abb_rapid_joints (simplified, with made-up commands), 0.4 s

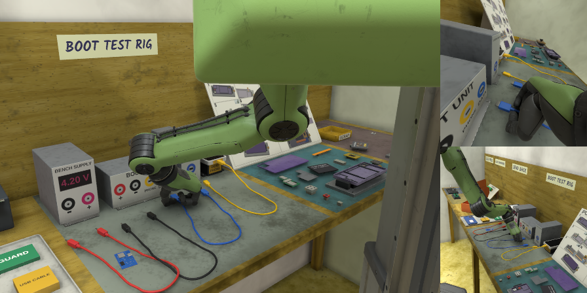R joints -12 35 85 -93 154, 269 -526 -5, 22 -29 -93, -82 -57 -2, 5, tips 18 33 106, 18 62 107, 6 44 74, -10 40 66. Torso joints 810. Base. Camera 89 292 426, 9 -94 -32, -100 -9 0
MoveAbsJ [-12.1,35.4,84.7,-93.4,153.7], v10, fine, tool0;
g_MoveTo 4.7;
Set_thumb [17.9,32.9,105.8];
Set_index [18.1,61.6,106.7];
Set_middle [6.2,43.6,74.3];
Set_ring [-10.1,39.9,65.8];
Set_torso [810.1];
Set_base [0.0,0.0,0.0];

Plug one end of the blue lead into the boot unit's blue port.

MoveAbsJ [-12.2,35.4,84.5,-93.2,153.7], v10, fine, tool0;
g_MoveTo 0.0;
Set_thumb [17.9,37.6,103.8];
Set_index [19.1,57.1,105.2];
Set_middle [6.2,43.6,71.4];
Set_ring [-10.1,39.9,62.8];
